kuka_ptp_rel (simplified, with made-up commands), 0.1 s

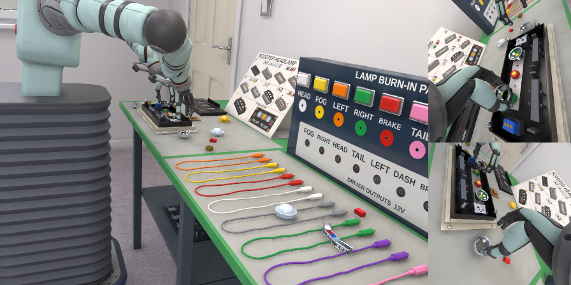R joints 64 71 -80 128 55 -48 57, 407 -149 78, 0 0 -100, 71 71 0, 55, tips 13 5 105, 18 73 105, 3 73 105. L joints 67 63 -82 124 54 -52 62, 412 109 67, 0 0 -100, -70 72 0, 38, tips 12 -14 105, 18 -64 105, 3 -66 105. Torso joints 246. Base. Camera 33 -1283 381, 38 87 -31, 92 -37 7

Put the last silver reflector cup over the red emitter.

R: PTP_REL {A1 -0.96, A2 -0.03, A3 -0.05, A4 -0.43, A5 -1.05, A6 0.70, A7 -0.32}
L: PTP_REL {A1 0.00, A2 -0.01, A3 0.00, A4 0.03, A5 -0.01, A6 -0.05, A7 0.05}
L: GRIP(23.1)
